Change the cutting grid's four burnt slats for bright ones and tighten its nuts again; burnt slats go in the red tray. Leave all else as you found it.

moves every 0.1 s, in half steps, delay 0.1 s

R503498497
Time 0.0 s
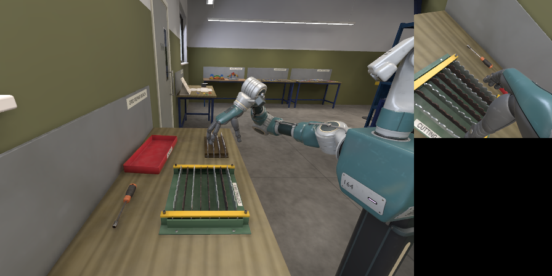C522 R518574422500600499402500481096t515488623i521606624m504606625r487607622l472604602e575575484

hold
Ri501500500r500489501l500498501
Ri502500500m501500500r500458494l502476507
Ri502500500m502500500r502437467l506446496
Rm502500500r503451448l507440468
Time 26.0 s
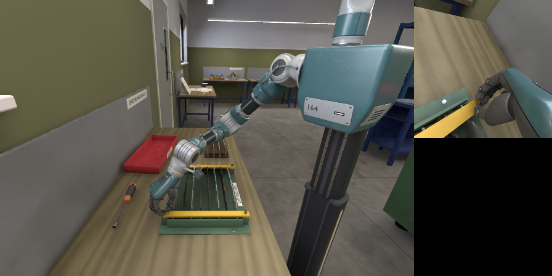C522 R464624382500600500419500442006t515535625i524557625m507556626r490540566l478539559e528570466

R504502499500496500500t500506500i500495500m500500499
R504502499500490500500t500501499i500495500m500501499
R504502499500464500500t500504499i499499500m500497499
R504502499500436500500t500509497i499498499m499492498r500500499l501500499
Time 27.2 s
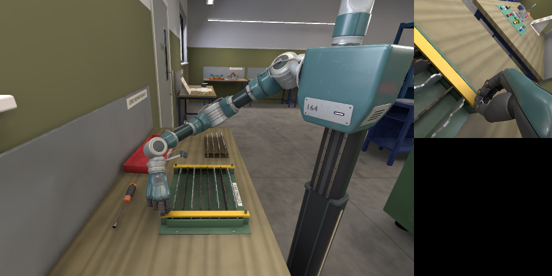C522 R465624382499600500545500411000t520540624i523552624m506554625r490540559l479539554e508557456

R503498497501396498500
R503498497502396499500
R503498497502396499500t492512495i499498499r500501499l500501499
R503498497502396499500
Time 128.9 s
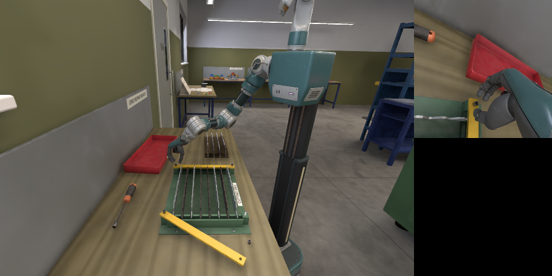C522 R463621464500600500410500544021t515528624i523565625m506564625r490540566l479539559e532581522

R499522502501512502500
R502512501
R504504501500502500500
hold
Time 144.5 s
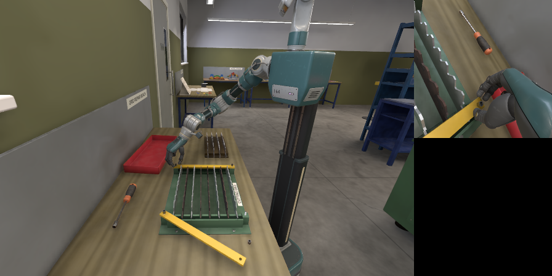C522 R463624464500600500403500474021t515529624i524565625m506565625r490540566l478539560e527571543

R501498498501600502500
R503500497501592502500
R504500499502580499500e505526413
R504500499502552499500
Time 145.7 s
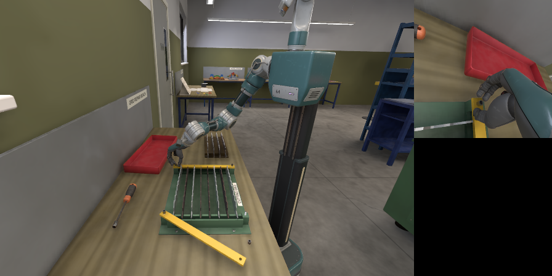C522 R463624465500600500413500548017t515531625i524563625m506563625r490540566l478539560e531581521

Rt500505500i500496500m500495500
R502500499500498500500t500505500i500496500m500495500
R502500499t500505500i500496501m500495500
R502500499500498500500i500496501m500497500
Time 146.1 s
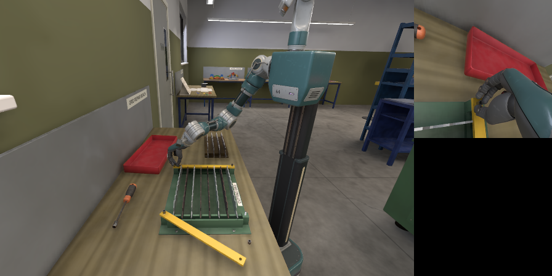C522 R463624465500600500412500548006t515536625i524559625m506557626r490540566l478539560e531581522

R502500499500490500500t500500499i500495500m500500499
R502500499502464499500t500502499i500494499m500498499
R502500501502434499500t500509497i499497498m500496498r500500499l500500499
R502500501500412500500t500514496i499496498m500493498r500500497l500500497e484460594
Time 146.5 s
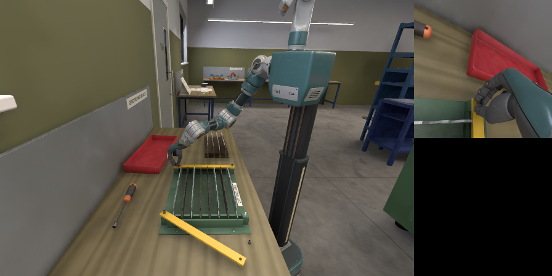C522 R463624464500600501405500530003t516537625i524553626m506556626r490540566l478539560e531579530

R502500501500402500500t500518494i498495497m500492496l501500497
R502500501499398498500r500500497
R502500499499398498500t500516495m499493497r500500497l501501498
R501498498499402498500t499514495i499493498l501500498
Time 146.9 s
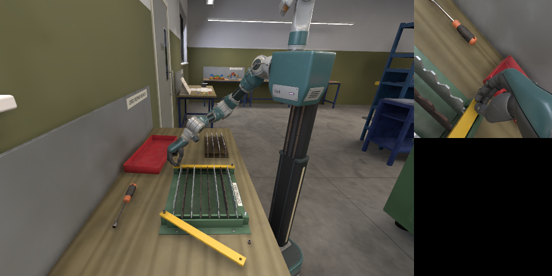C522 R463624465501600501409501459000t517540624i523554625m506555625r490540562l479540557e525566548

R501498498500408500500r500500497l500500498
R499498498498418501500t499514495l500500498
R499498498498426499500r500501497l500500498
R499498498498428499500t500515495i498495498l500501498
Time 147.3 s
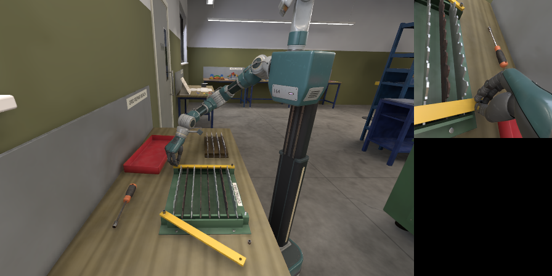C522 R463624464500600501459501409000t516539625i524553625m505553625r490540559l479540553e515554552

R499498496498426501500
R501498496500420500500r499501498l500501498
R501498496500412500500
R503498495499402498500
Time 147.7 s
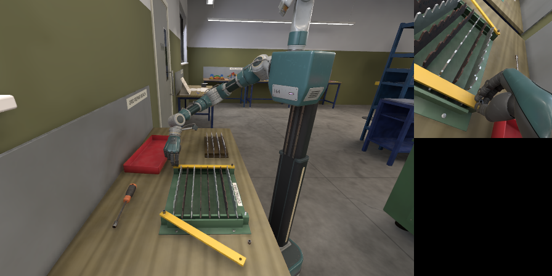C522 R463624465500600501517501401000t516540625i524554625m505553625r490541556l478541551e510553544

R503498495499398498500t500515494i498493497r500502499l500501500
R504498493501396498500
R507498494502394499500
R507498494502394499500
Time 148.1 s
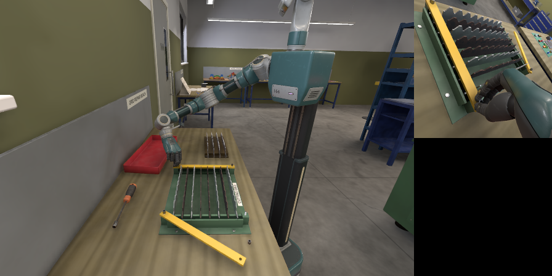C522 R463624464499600500580500440000t516540624i523554625m505552625r490543556l478542551e502552524

R507498494502394499500
R507498496502396499500e480472397
R507498496504398499500e488474412
R507496496504406499500
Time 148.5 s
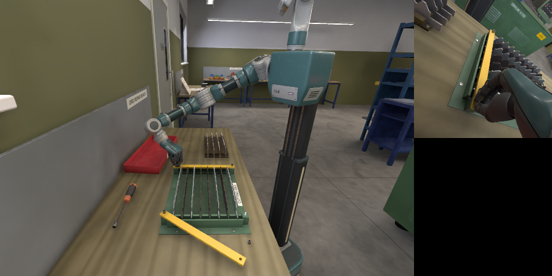C522 R463625464499600499600501503000t517539624i523554625m505552624r490543556l478542551e497547504

R508496498504418499500
R508496498502446499500
R508496498502476499500t499515494m501497498
hold
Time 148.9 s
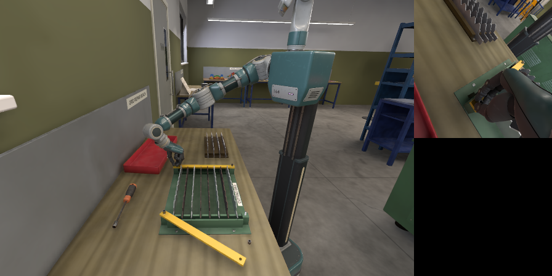C522 R463625464500600499586501550000t517539624i524554625m505552624r490543556l478542551e497546500

hold
R506496500t499514495i499494497
Rt499506498i499497499m500498499
R504496501500502500500t500499500i499500500m499500500
Ri499501500m500501500
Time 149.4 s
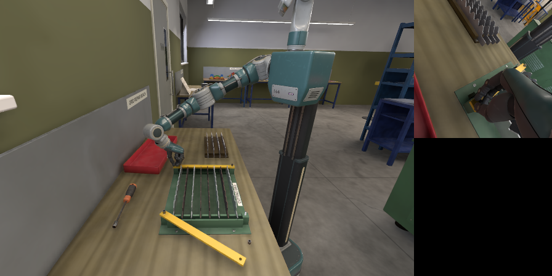C522 R463625463500600500586500551000t517539625i524555625m506553625r490543556l478542551e497546500

R504496501502504499500t500499500i500502500m500502500
R504496501502512499500t500498500i500502500m500503500
R504496501500538500500t500497500i500504500m500504500
R504498501498566501500t499491499i500508500m500511500r500498504l501498503
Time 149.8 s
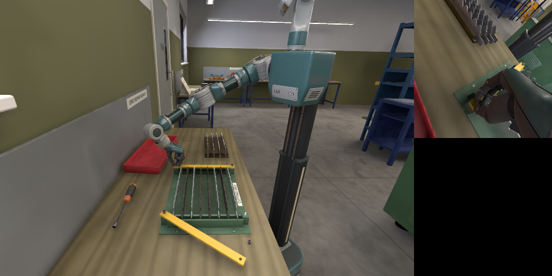C522 R463624464500600500590500544006t517536625i524558625m506555625r490543556l478542551e497546500

R504500501498588501500t498493499m500509500l500499503
R504500501499600502500i500504500m500506501r500498507l500499504
R504498501499604502500t499499500l500499502e509518587
R504498501498604501500r500500504l500500502
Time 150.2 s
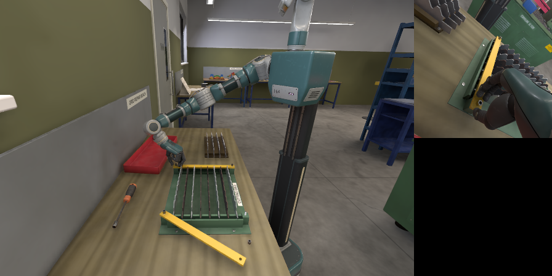C522 R463624464500600500598501479021t515529624i523565625m506565625r490540562l478541555e499550514

R504498499498604501500r500500502l500500502
R506498498498604501500r500500502
R504498499496604501500r500500502l500500502e538508601
R504498499497602503500
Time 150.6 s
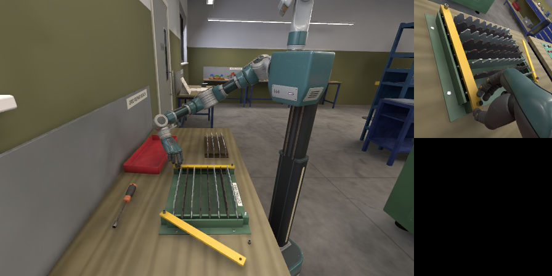C522 R463624464500600501555501416021t515529624i523565625m506565626r490540565l478540557e506553536

R504498499499596502500l501500501
R505498496499588502500l501499502
R505498496499582502500
R505498496498576501500l500499501
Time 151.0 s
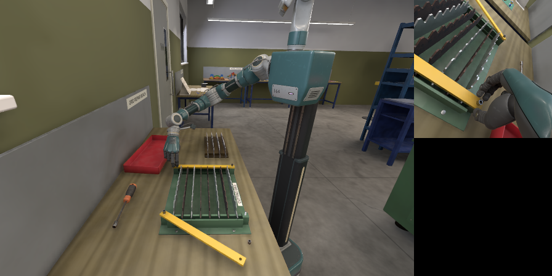C522 R463624464500600501481501402021t515529624i523565625m506565626r490540566l479539560e513552550

R505500496498572501500
R505500496498570501500
R507498494498578501500e548560492
R503498497501590502500e559584472
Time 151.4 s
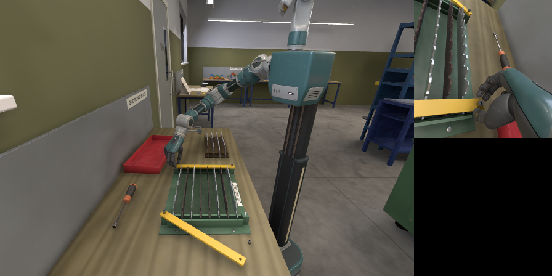C522 R463624464501600500439500421021t515529624i523565625m506565626r490540566l478539560e519558552

R502500499501600502500
R500498500501602502500
R500500500501602502500
R499500498502602501500
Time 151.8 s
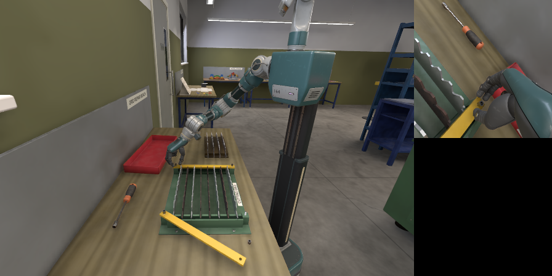C522 R463623464500600499402500483021t515529624i523565625m506565626r490540566l478539560e529574539

R504500499502594501500
R504500499502580501500e506526415
R504500499502550499500
R504500499502520499500
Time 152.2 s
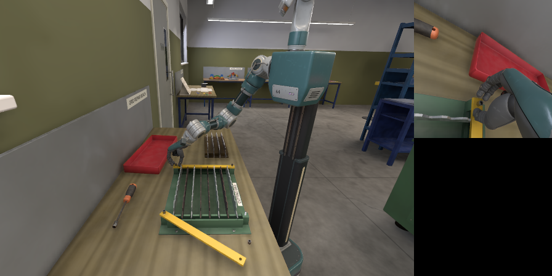C522 R463624464500600500412500547021t515529624i523565625m506565626r490540566l478539560e532581522

hold
hold
hold
hold
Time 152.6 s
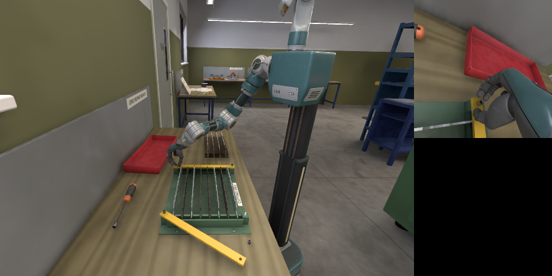C522 R463624465500600500413500549021t515529624i523565625m506565626r490540566l478539560e532581521

R502498499500510500500t500504500i500496500m500495500
R502498499500520500500i500495500
R502500499500524500500t500504500i500495500m500494500
R502500499500522500500t500504500i500495500m500494500
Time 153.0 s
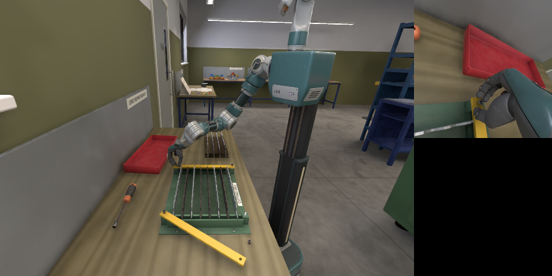C522 R463624465500600500418500557014t515532624i523561625m506561626r490540566l478539560e532582517

Ri500495500m500494500
Rt500503500i500495500m500494499
R502498501500498500500t500504500i500495500m500499499
R502500499500490500500i500494500
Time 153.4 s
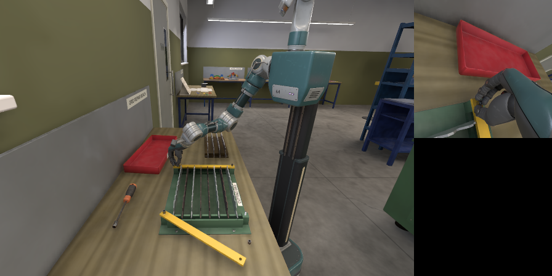C522 R463624465500600500422500563004t515536624i524555626m506555626r490540566l478539560e532582516

R502500499500462500500t499500500i500498500m500499500
R502498499500432500500t500505498i499497498m500495499r500500499l501500499e494482579
R502498501500410500500t501511496i498496497m500492497r500500497l501500497
R504500501500398500500t502513495
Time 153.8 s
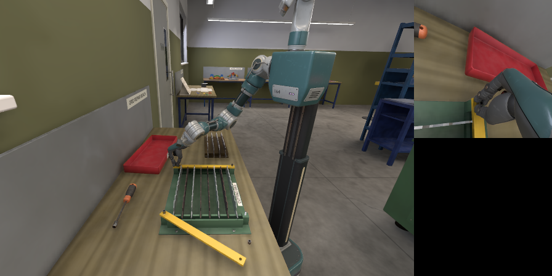C522 R462624465500600500405500531001t515536624i523551626m506554625r490540565l479539559e531578530

R504498499499392498500t502514495i499496497r500500497l501500497
R504498499499392498500i499494497r500500497l501500497e461428593
R503498497499396498500t500512496r500500497
R503498497499400498500r500500497l500500498
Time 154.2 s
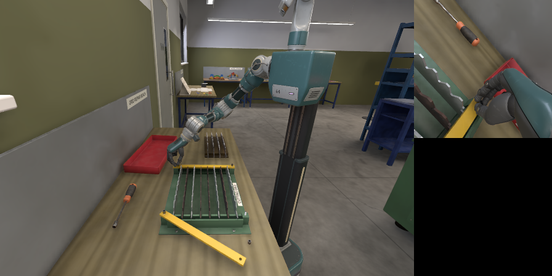C522 R463624464500600501411501454000t517538623i524553625m506553625r490540561l479539555e524565549

R501498498498410499500t499509497i498495498m500496498r500500497l500500498
R502496499498420501500t499509497l500500498
R502496499498426501500t500511496r500501498l500501498e462454497
R502496499500428500500t500512496i499494498m500495498
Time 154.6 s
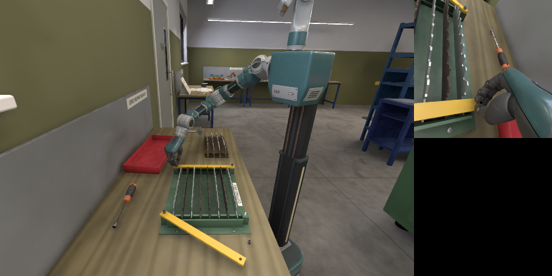C522 R463624464500600501464500407000t516538624i523553625m506553625r490540558l479540552e514553552

R502498499499424498500l500501499
R503498497499414498500r499501499l500501499
R503498497499406498500
R503498497502398499500
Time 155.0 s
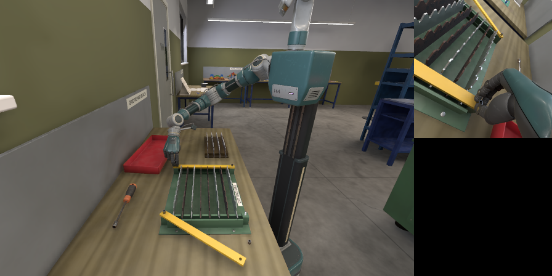C522 R463624464500600500525500403000t516538624i524553625m507553625r490541557l478541551e509553542

R505498496502392499500r500501499l500501500
R505498496501390498500
R505498496501392498500
R506498498502392499500e466470387
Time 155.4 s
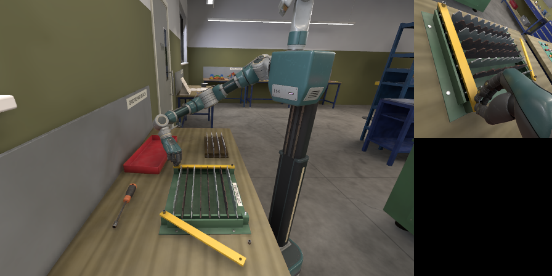C522 R463624464500600499587500450000t516538624i524553625m507552625r490542556l478542551e500551520

R506496498504392499500
R506496498504392501500
R506496498504400501500
R506496498504412499500
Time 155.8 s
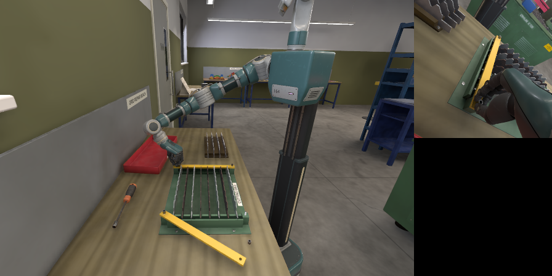C522 R463625464499600499597501525000t517538624i524554626m507552625r490542556l478542551e497546502

R506496500504436499500
Rt499512496i498491497m499494497r500501500
R504496501502492499500
Rt498508498i498494498m499496499
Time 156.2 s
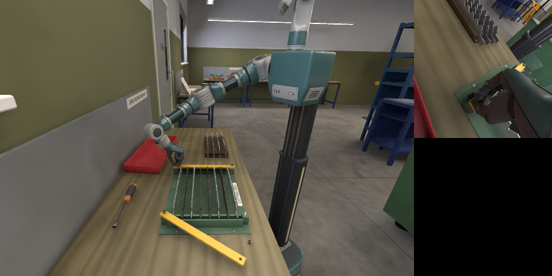C522 R463625464500600499586500551000t516538624i525553626m506552625r490543556l478542551e497546499

Rt499508497m500496498
hold
R506498498
Rt500507498i499496499m500497499
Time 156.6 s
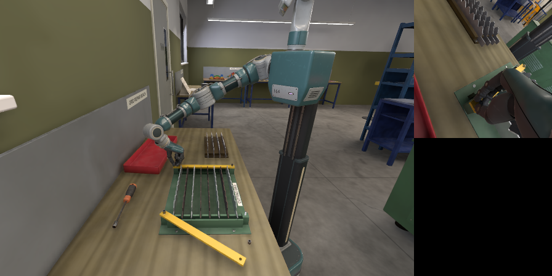C522 R463625464501600500586500551000t516537624i524553626m506553625r490543556l478542551e497546499

R504496499t500502500i500499500m500499500
Rt500499500i500501500m500501500
R504496501501502502500m500501500
Rt500498500i499502500m500502500
R502498501500504500500t500498500i500502500m500502500
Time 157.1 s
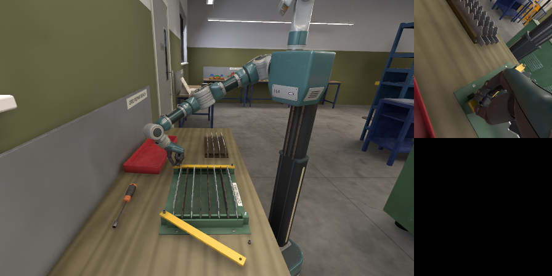C522 R463624464500600500586500551004t516536624i524555626m506554626r490543556l478542551e497546499

R502498501500510500500t500495500i500507500m500508500r500499501l500499501
R504498501500538500500t500493500i500510499m500512499r500500503l500500503
R504498501498568501500t499495500r500500504l500499504
R504500501498590501500i500504500m500504500r500499503l501497504e499506546
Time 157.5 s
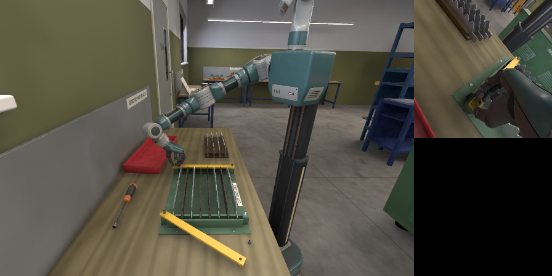C522 R463624464500600500599500517021t515529624i524565625m506566625r490543560l478541555e497547502

R504500501498602501500r500497504l501498504
R504498501498608501500m500499500r500498504l501499504
R504498501498608501500m500499500r500499505
R504498501498608501500r500500502
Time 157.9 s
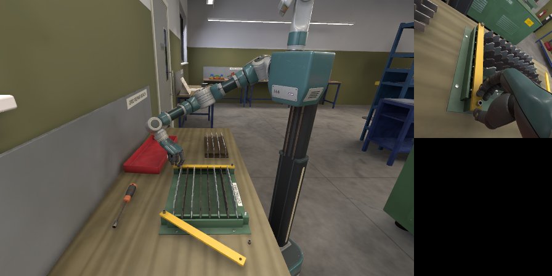C522 R463624464500600500586500449021t515529624i524565626m506565625r490540564l479539559e500550521

R504498501499608502500r500500502l500500501e534510609
R504498499499608502500
R504498499496606501500
R504498499499596502500
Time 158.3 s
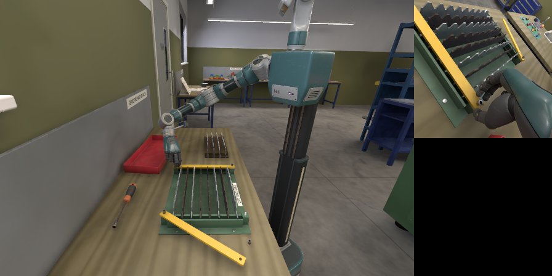C522 R463624464501600501524501403021t515529624i524565626m506565625r490540566l479539560e508551543

R504498499499586502500
R505498496499578502500
R507500496498572501500
R507500494498570501500e530524516
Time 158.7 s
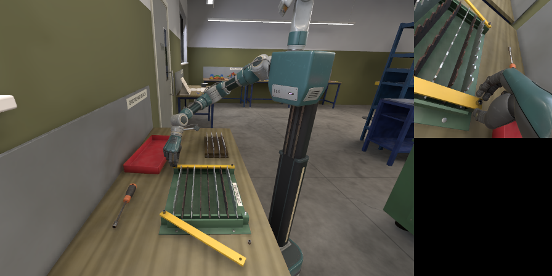C522 R463624464500600501465501406021t515529624i524565626m506565625r490540566l479539560e512549552

R505498496498572501500e537544506
R504498499498576501500
R501498498501576502500
R501500498501558502500
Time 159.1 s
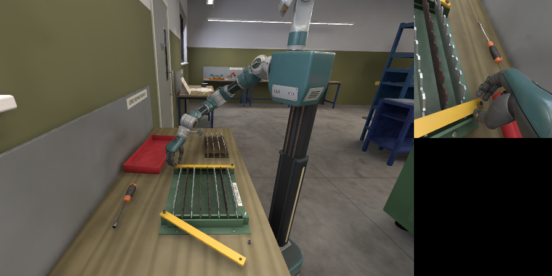C522 R463623464500600500418500443021t515529624i524565626m506565625r490540566l479539560e520560551

R502500499501528502500
hold
hold
hold
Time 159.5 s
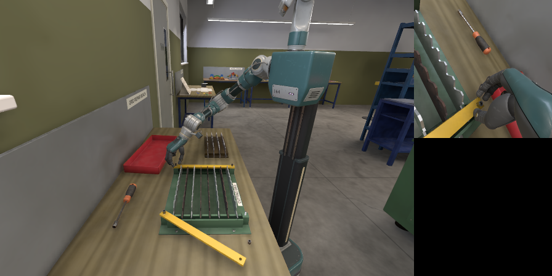C522 R463623464500600500414500449021t515529624i524565626m506565625r490540566l479539560e522562550

hold
hold
R504498499
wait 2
Ri500498500
R502500501500504500500t500505500i500494500m500495500
R502500501500508500500i500494500
R502500499500510500500t500505500i499493500m500495500
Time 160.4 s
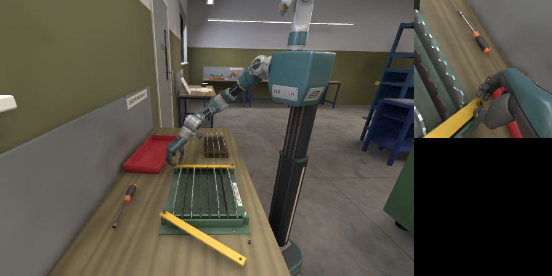C522 R463623464500600500413500451014t515532624i524560626m506561625r490540566l479539560e522563550

R502500499500510500500t500504500i499493500m500495500
Rt500504500i500493499m500495500
R504498499500500500500t500504500i500494499m500495500
R504498499500496500500t500505500i500498499m500495500
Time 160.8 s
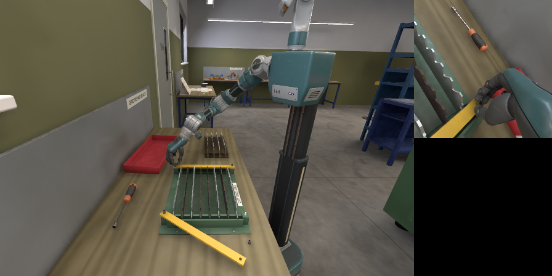C522 R463623464500600500411500455004t515536624i524554626m506556626r490540566l479539560e523564549

R504500499500490500500t501503499i499498499m500499499
R504500499502464499500t501508497i499496498m500497497r500500498l500500498
R504500499502434499500t501510496i498494498m500496497r500500497l501500497
R502498499500422500500t501509497r500500497
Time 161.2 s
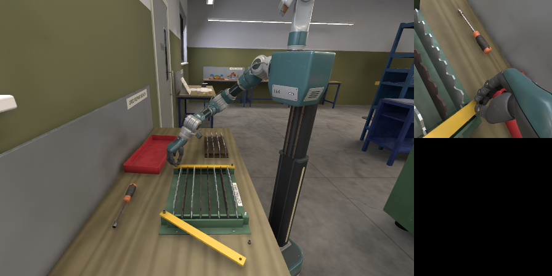C522 R463624464500600501426501433001t515538624i524553625m506555625r490540564l479539558e519558552

R504496499498422501500m499495498r500500497l501501497e451430510
R502498499500426500500t501509497r500500497e447430497
R501498502500432500500r500500497l500500498
R501496502500432500500t501510497i499494498r500500497l500500498
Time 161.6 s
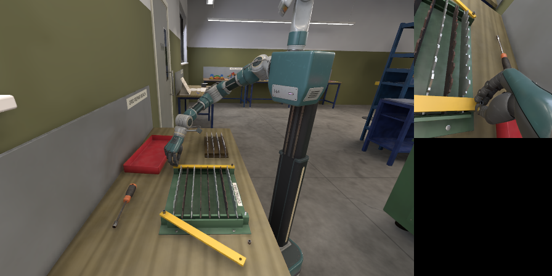C522 R463624464500600501473501404000t515538624i523553625m506554624r490540561l479540555e510546552

R502496499499426498500t501512496l500500498
R501498498499418498500t501512496i498492497m500496498r500501497l500501498
R503498497501406498500m500495498l500501498
R503498497502394499500t500512495i498491496
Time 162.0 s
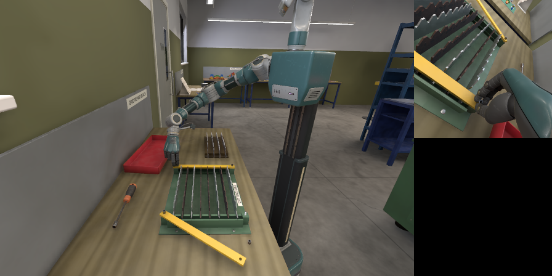C522 R463624464500600500523500403000t515539624i524553626m506554624r490540558l479540553e505549541

R505498496502388499500t500512496r499501499l500501499e459498391
R505496496501388498500i498491497l500501499
R506496498501388498500
R508496498502388499500i497493497r500502499
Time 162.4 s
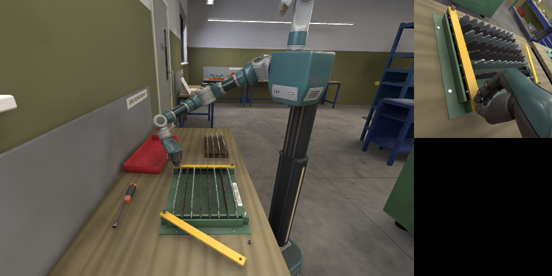C522 R463624464500600499587500450000t515539624i525552625m506553625r490541557l478542551e498547518

R508496498504388499500
R508496498504392499500
R508496498504404499500e498484436
R508496500504426499500
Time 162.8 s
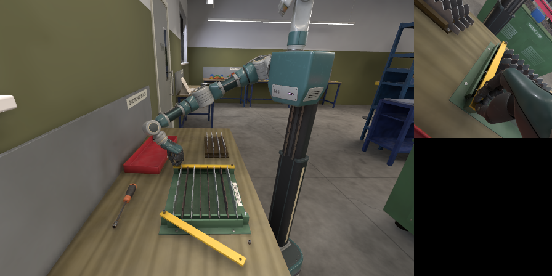C522 R463624464500600499596501527000t515539624i524552625m506553625r490543556l478542551e496544502

R508496500504458499500
hold
hold
R506496500t501512496
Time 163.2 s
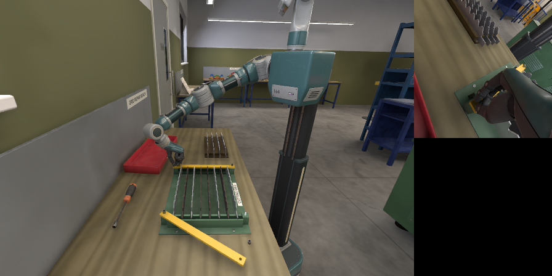C522 R463624464500600499586500552000t515538624i524552625m506553625r490543556l478542551e496544500

R506496500501502502500t500505498i499497499m500498499
Rt500499500i500501500m500501500
R504496501500502500500t500499500i500501500
R504496501502504499500t500499500i500502500m500502500
